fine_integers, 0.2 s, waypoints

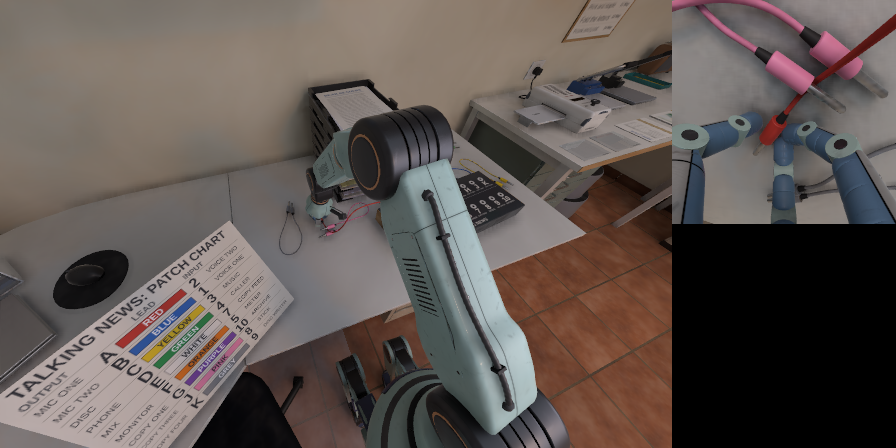R 580 68 745, 25 5 -97, -19 98 0, 14, tips 0 -30 146, 6 3 146, -8 4 147. Base. Camera 53 184 1394, 58 -21 -79, -34 -94 0
57953,6755,74499,-2822,28728,313,1420,0,-2969,14648,593,317,14575,-790,408,14706,0,0,0

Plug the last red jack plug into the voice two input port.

58021,6943,73899,-2816,28747,378,0,0,-2482,14654,384,196,14684,-391,206,14706,11,-13,-6
